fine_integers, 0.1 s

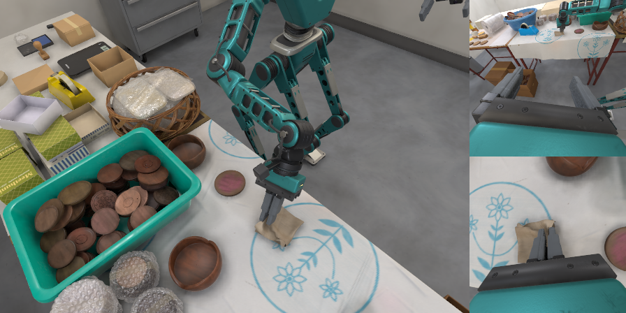R 476 -630 26, 14 -56 -82, -97 -24 0, 8. L 445 86 233, 23 -90 -36, -93 -10 -35, 94. Camera 742 -879 673, -54 37 -76, 65 75 -10
47599,-63026,2649,21192,-16566,6703,834,44467,8609,23325,14749,-16871,13626,9400

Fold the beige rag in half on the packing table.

47596,-63029,2949,21188,-16561,6692,2498,44469,8612,23325,14749,-16871,13626,9400
